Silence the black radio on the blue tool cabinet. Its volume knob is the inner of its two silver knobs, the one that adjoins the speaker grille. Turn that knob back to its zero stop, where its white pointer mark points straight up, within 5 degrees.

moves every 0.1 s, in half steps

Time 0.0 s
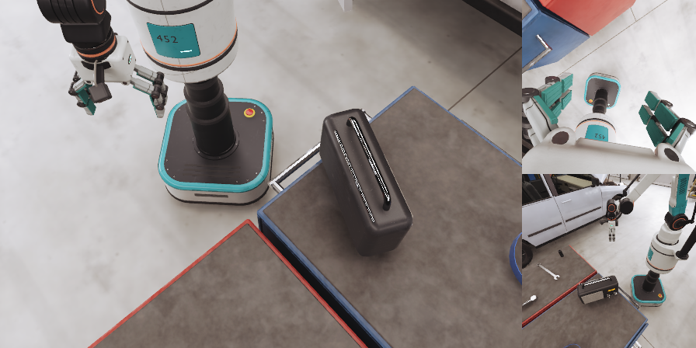C562 R430670375500600500400500507120e432536467

R499498503
R506500504498498501500
R514502508497496503500
R533508515495494508500
R555514522492490514493
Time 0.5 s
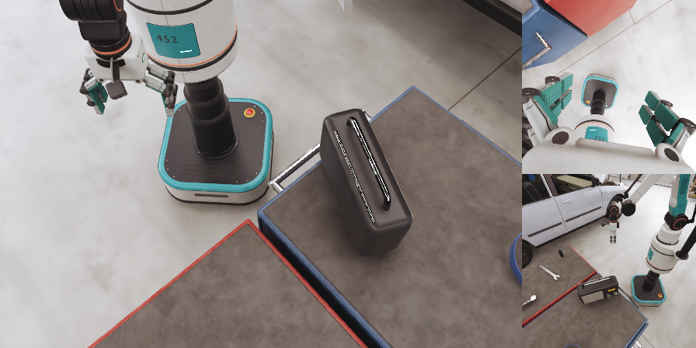C562 R436671377495600497400495503118e434536468

R575518530488486519500
R587522534487484522492
R594524535486482525500
R594524533486480525491
R592522536487480522500
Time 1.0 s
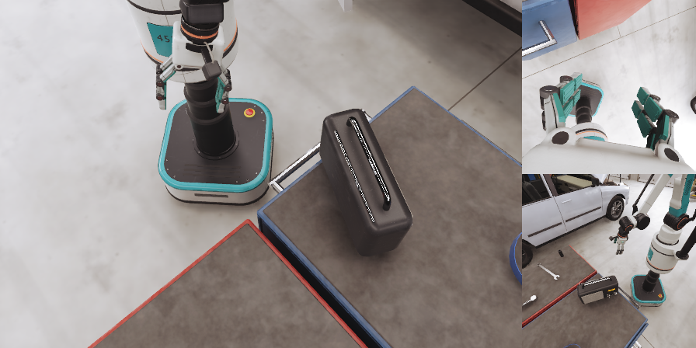C562 R461678386474595481405471489097e444536468

R592520536489482521489
R592520536487482522500
R594520533487482522488
R595518533489482521500
R595518533489482521489
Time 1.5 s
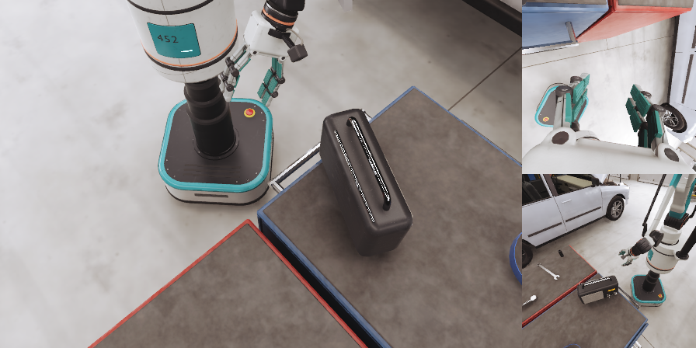C562 R488684395458583464417449478073e465542463

R594518533487482522500
R595516533487482522490
R597514530488482524500
R597514526486482525491
R598514521486482525500
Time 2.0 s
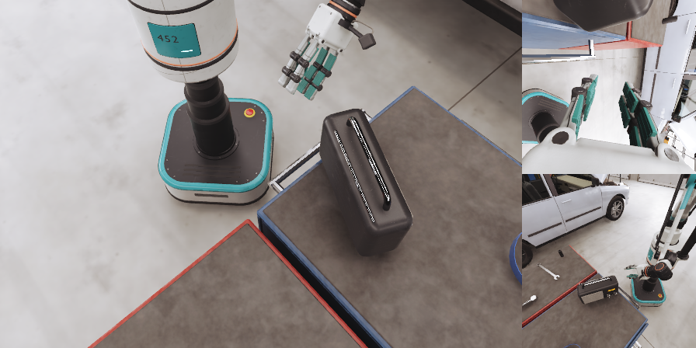C562 R515689402449566445436428474048e491556464

R599512519486482525495
R598512510486482525500
R597512502484480525500
R593512491485480527497
R589510480485480527500
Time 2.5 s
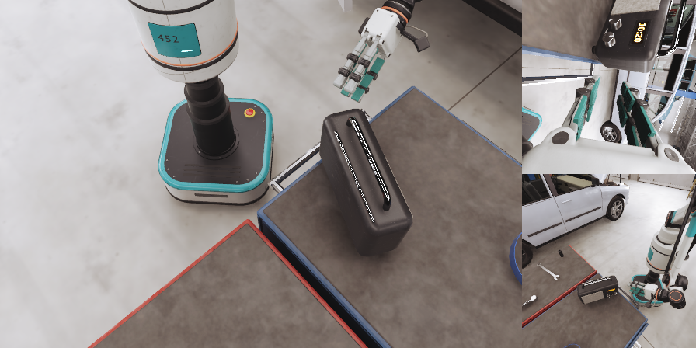C562 R542693402446543427461411476040e513575469

R584510467486480526500
R578508456486480526500
R568510443484480525500
R559510429484480525500
R544510428486480525500
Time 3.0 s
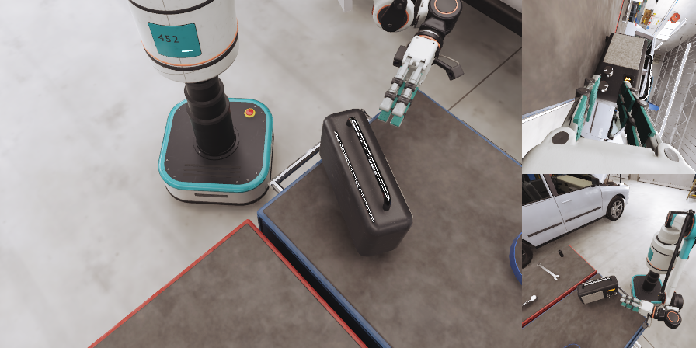C562 R562697387453519414488402485040e524597465

R529510436488484519500
R514508452492488512500
R505504468494492507500
R501500485
R498498494
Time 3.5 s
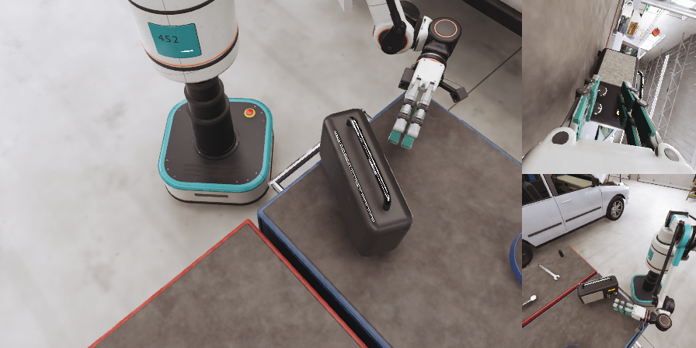C562 R566699377458510410498401490040e526607460

hold
hold
hold
hold
hold
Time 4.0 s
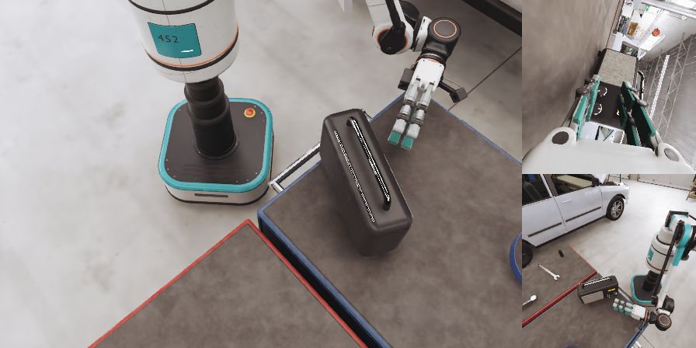C562 R566699377458510410498401490040e526607460

R497494503
hold
R497494503
hold
hold
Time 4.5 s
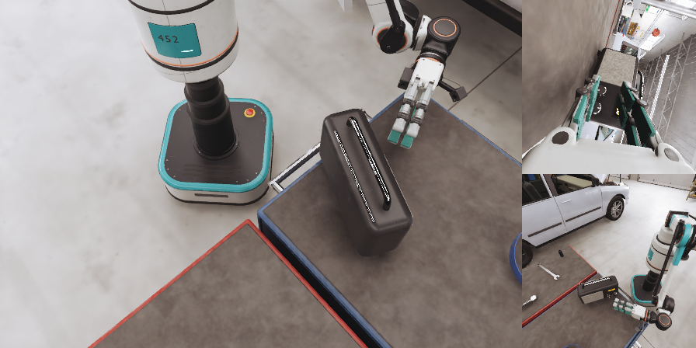C562 R565698377458510410498401490040e526606460

R492500495
R484504487
R476510477
R474514469501500502500
R471512468
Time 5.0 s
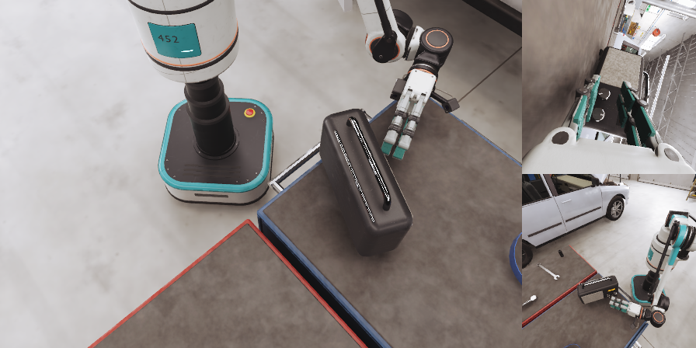C562 R560701371458510410499401489040e525608456

R471508473
R475502479
R481500484
R488498490
R492498495
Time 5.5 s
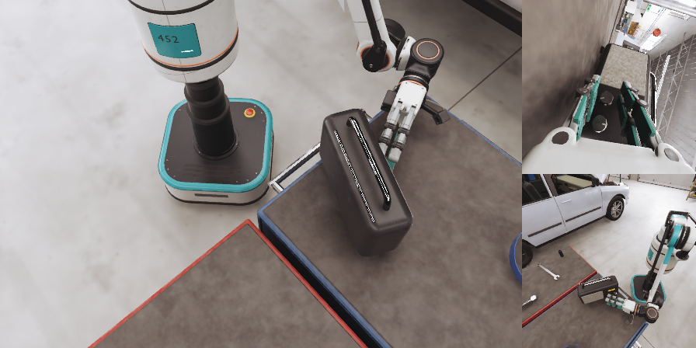C562 R555703366458510410499401489040e523608452

hold
hold
R499496503500500500482
hold
hold
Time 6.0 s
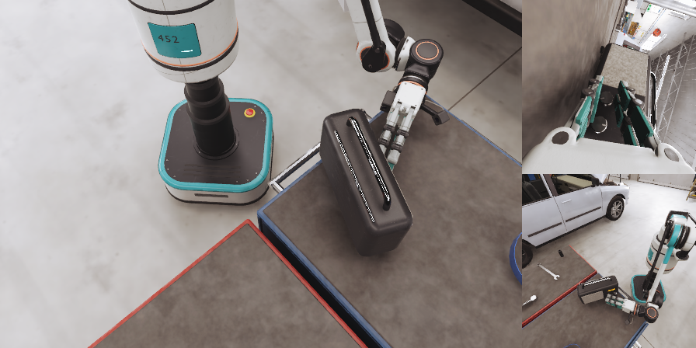C562 R555703365458510410499401489027e523608452

R496496501
hold
hold
R496496501507500502495
R496496501517502504500
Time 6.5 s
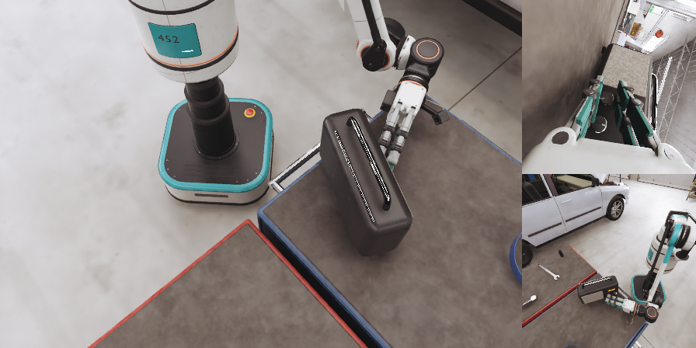C562 R555703365458513410500401485027e522607452

R496494501533502509500
R496494501548502514500
R496496501556502518500
R498496501554502518500
R498496501554502518500
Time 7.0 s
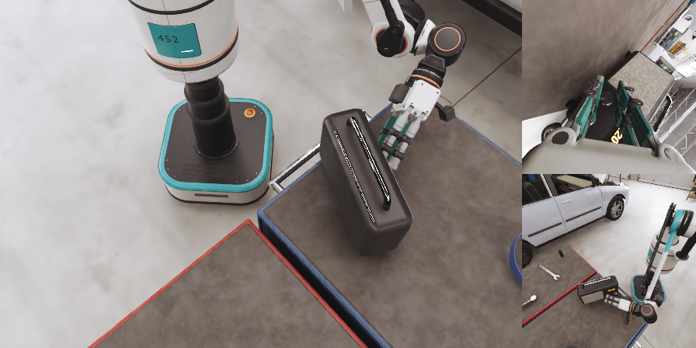C562 R555703365451546426512420442027e517594451

R498496501554500518500
R496496501554500518500
R496496501554498518500
R496496501555498516500
R496496501555496516500
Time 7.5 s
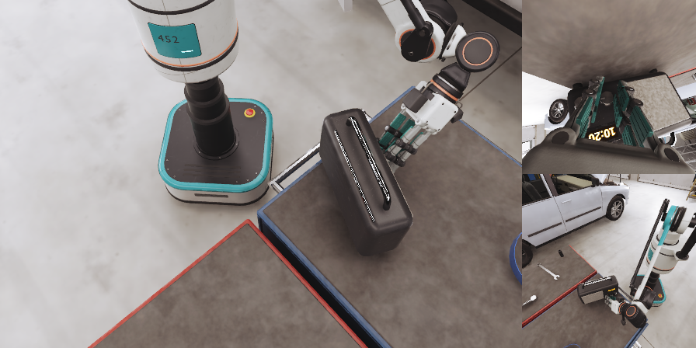C562 R555703365443568454521458412027e512591445

R496496501548494514500
R498496501540494511500
R498496501529494508500
R498496501517496504510
R497496499507498502506
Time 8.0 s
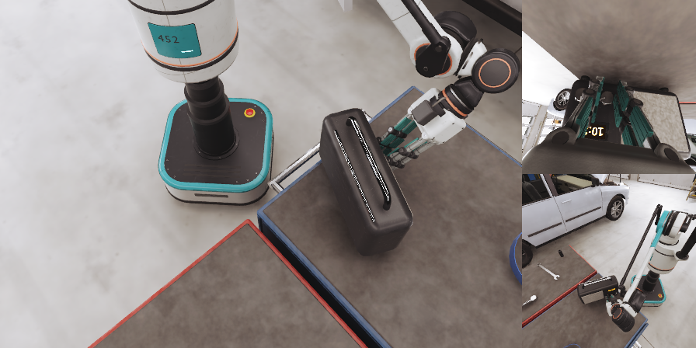C562 R555703365437574478526493404030e511597440

hold
R497496503500498500500
hold
R499496503
R498498501497500499500
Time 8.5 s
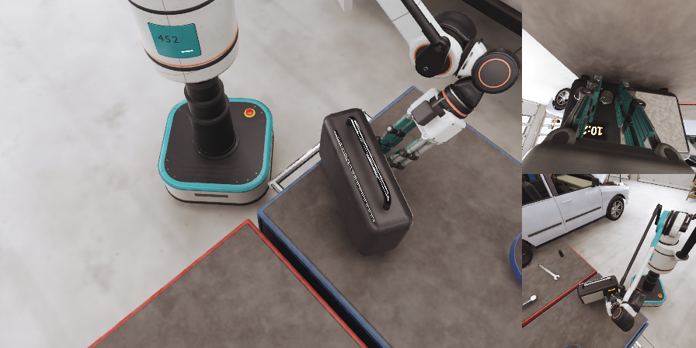C562 R555703365437574477527493404033e511597440

R498498501490502497500
R499496503479502495500
R499496503460502491500
R499496503443504485500
R500496504435504481500
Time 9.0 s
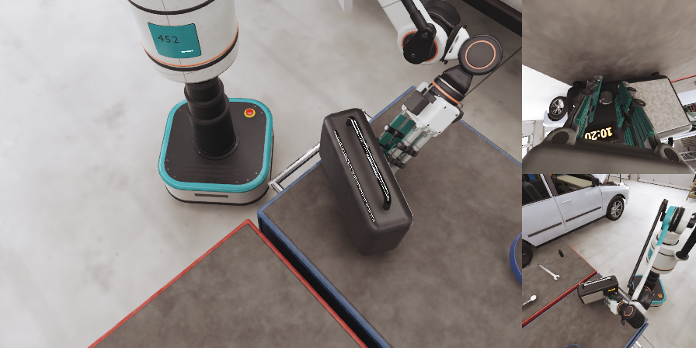C562 R555703365443568454522458412033e512592444

R499496503435502481500
R499496503435500480500
R499496503435498480500
R498496505435498480500
R498498505437498481500
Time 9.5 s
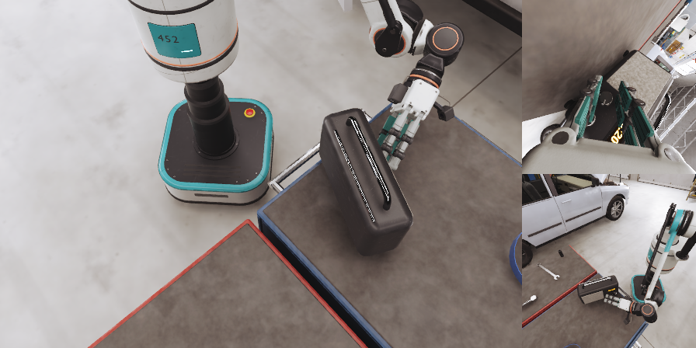C562 R555703365454538420509412453033e517594451

R500498504442498483500
R499498503450498487500
R497498503464498490500
R497498503478500493489
hold
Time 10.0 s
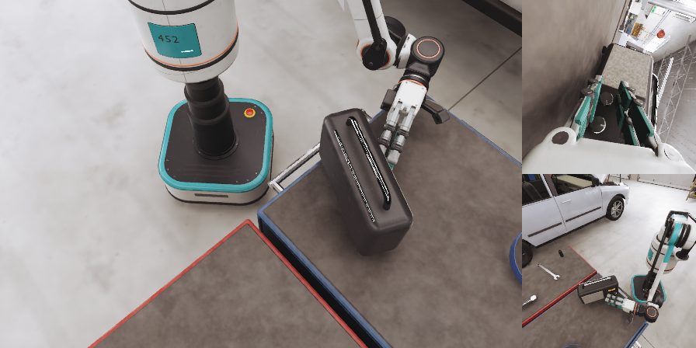C562 R555703365458513410499401486027e522606452

hold
R498496501500500500500
hold
hold
R498496501507500502500
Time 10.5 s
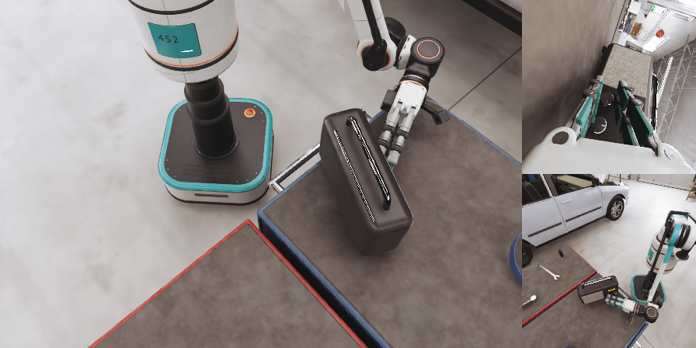C562 R555703365458513410500401485027e522607452

R498496501517500504500
R498494501533502509500
R498494501548502514500
R498496501556502518500
R498496501556502518500
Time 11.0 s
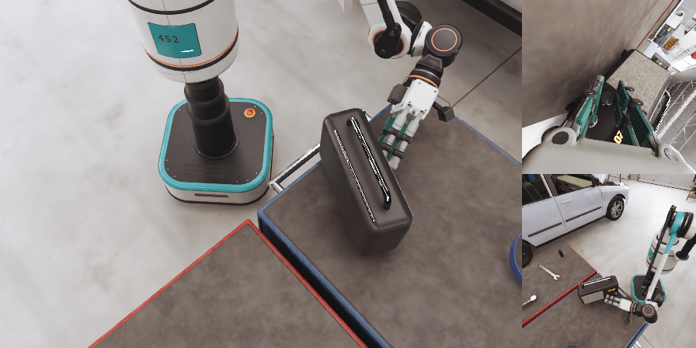C562 R555703365452542423510416447027e518596451

R496496501554500518500
R496496501554500518500
R496494501554500518500
R496494501554498518500
R498494501551496515500
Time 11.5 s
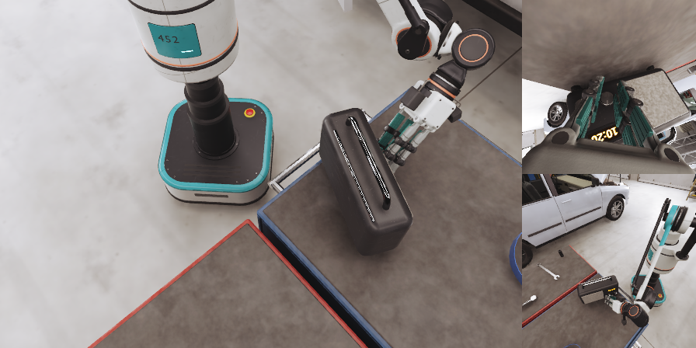C562 R555703365443567453520456413027e512591446

R498496501545496513500
R498496501538496511500
R497494499529496510500
R496494500519496506500
R496496501512496504500
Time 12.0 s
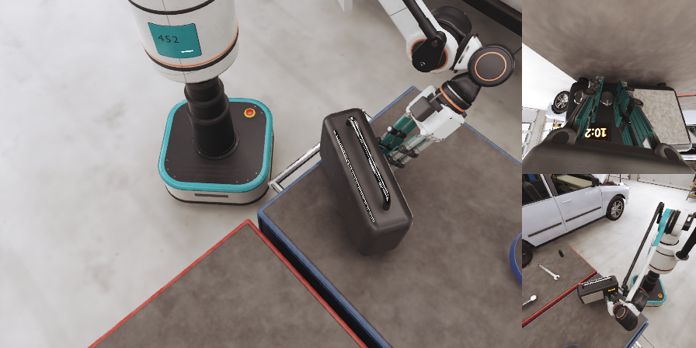C562 R555703365439574471525483405027e511595441

hold
hold
R499496503500500500500
hold
hold
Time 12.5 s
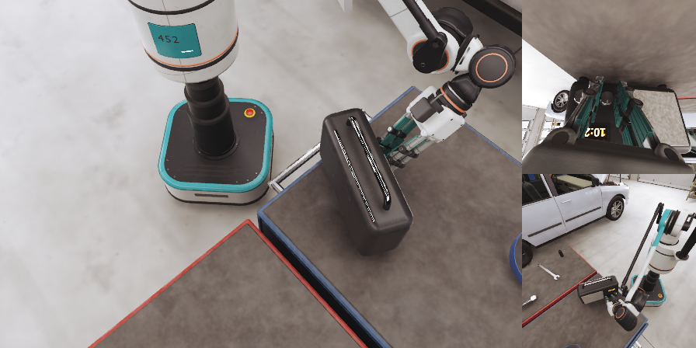C562 R555703365438574473526486404026e511595441

R496496501
R496496501500500500510
R496496501500500500505
hold
hold
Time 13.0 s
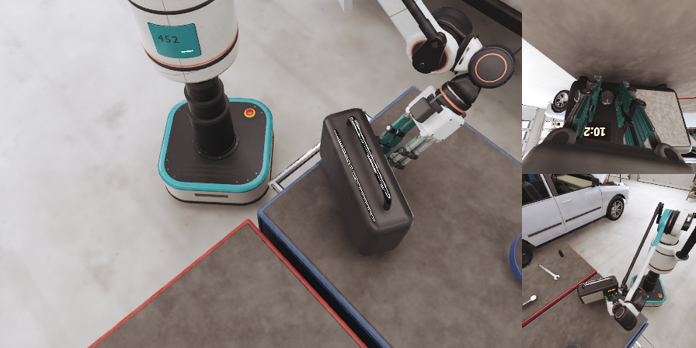C562 R555703365438574473526486404034e511595441

hold
R501492504
R506486504
R514476508
R519464512500500500540
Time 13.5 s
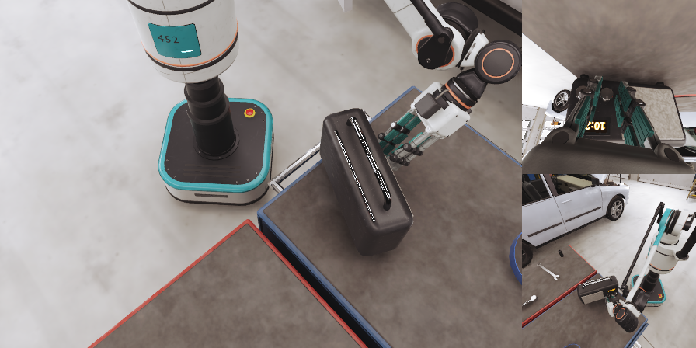C562 R558699366438574473526486404032e511595442

R525454514500500500540
R526448514500500500540
R525442514498500501540
R522440513498500501540
R522440513500500500534
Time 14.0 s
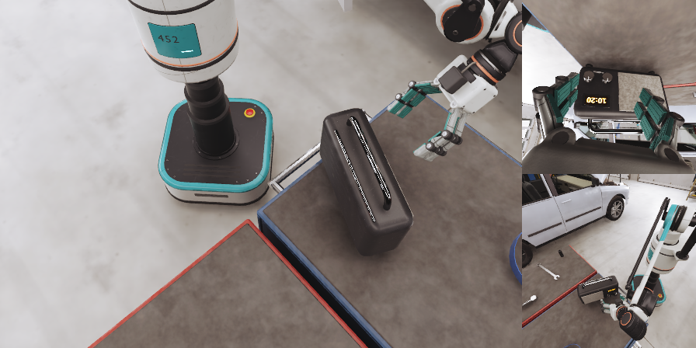C562 R565685369438573473526486404116e512590445

R521442511
R516454509
R508470505
R503484503
hold
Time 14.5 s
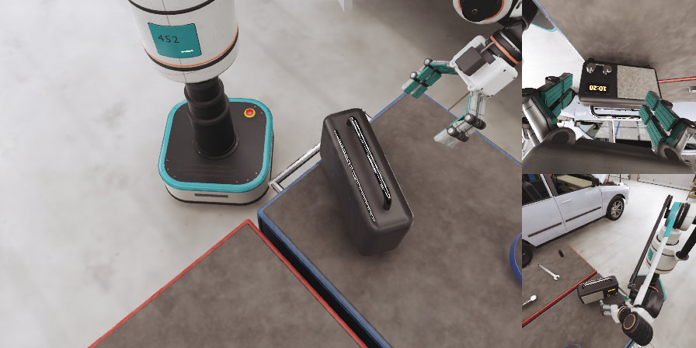C562 R569677370438574473526486404120e512588447

hold
hold
hold
R499496503499500498500
hold
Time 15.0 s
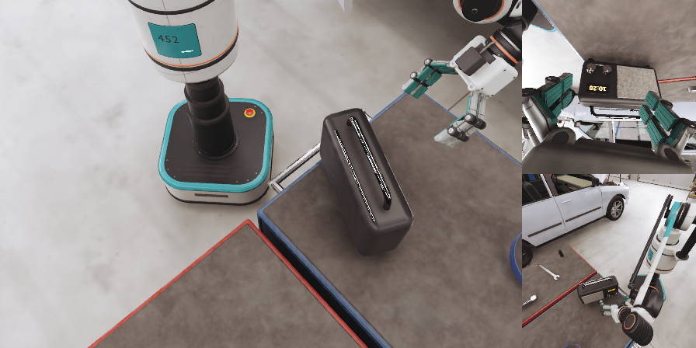C562 R569677371438574473526486404120e511588448

R496496501
hold
hold
hold
hold
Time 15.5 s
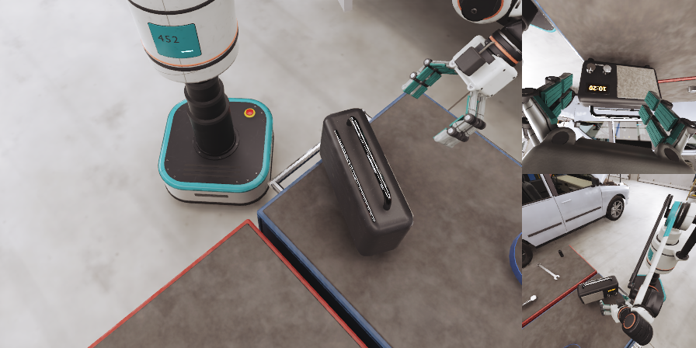C562 R569677370438574473526486404120e511588447

hold
hold
hold
hold
hold
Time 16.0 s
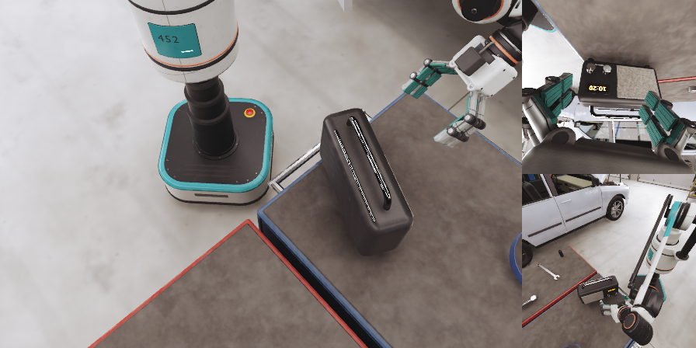C562 R569677370438574473526486404120e511588447

done
